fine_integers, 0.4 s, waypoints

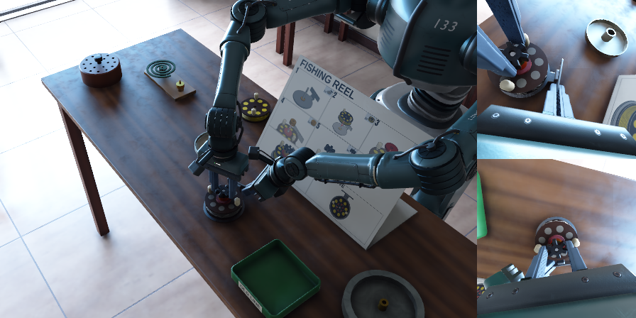R 564 -126 70, 0 0 -100, 41 -91 0, 37. L 487 -123 20, 23 -59 -77, -93 -36 0, 3. Base. Camera 1029 544 949, -44 -58 -69, -80 60 0
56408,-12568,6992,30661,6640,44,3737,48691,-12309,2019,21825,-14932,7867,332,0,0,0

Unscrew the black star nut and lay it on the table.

56406,-12570,6994,30661,6645,48,4854,48738,-12299,2019,21814,-14901,7846,43,-2,1,0
